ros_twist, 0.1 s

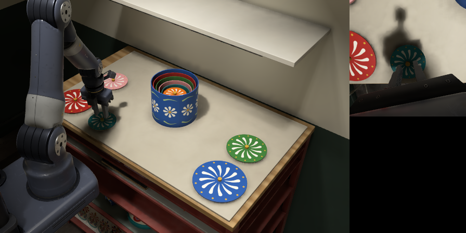R 402 148 55, 10 2 -99, 25 -97 0, 31. Base. Camera -368 -825 1038, 60 48 -64, 62 -78 0

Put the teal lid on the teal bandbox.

twist: {linear: {x: 0.001, y: -0.001, z: -0.062}, angular: {x: 0.00, y: 0.00, z: 0.00}}
gripper: {position: 0.026}
cmd_vel: {linear: {x: 0.000, y: 0.000}, angular: {z: 0.00}}
